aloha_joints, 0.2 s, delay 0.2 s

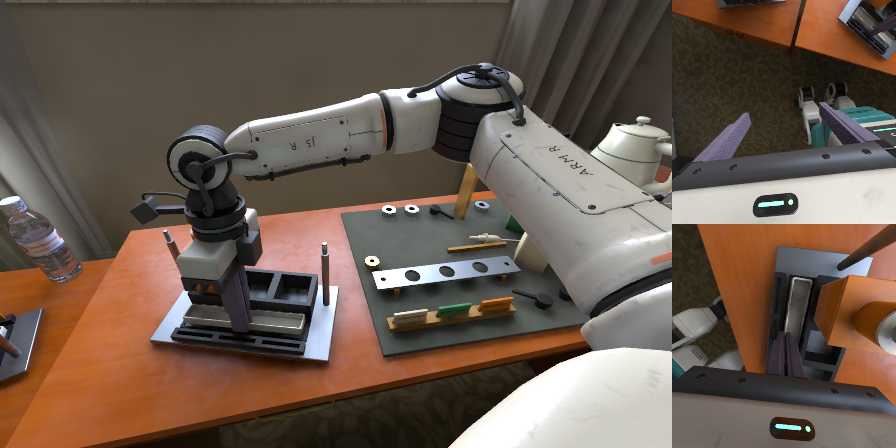R joints 103 26 -103 94 -72 81 16, 445 -77 38, -10 7 -99, 75 -65 -13, 2. L joints 6 137 33 100 -32 109 -147, 280 301 366, 0 0 -100, 0 -100 0, 128. Torso joints 209. Base. Head -34 37. Camera 142 -48 432, 66 -44 -61, -56 -83 0
[0.109, 2.399, 0.580, 1.737, -0.561, 1.907, -2.567, 1.00, 1.791, 0.451, -1.794, 1.632, -1.254, 1.413, 0.274, 0.01, 0.209, 0.000, 0.000, 0.000, -0.593, 0.652]

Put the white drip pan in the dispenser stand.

[0.109, 2.398, 0.580, 1.737, -0.561, 1.907, -2.568, 1.00, 1.785, 0.483, -1.794, 1.680, -1.284, 1.366, 0.290, 0.00, 0.209, 0.000, 0.000, 0.000, -0.592, 0.652]
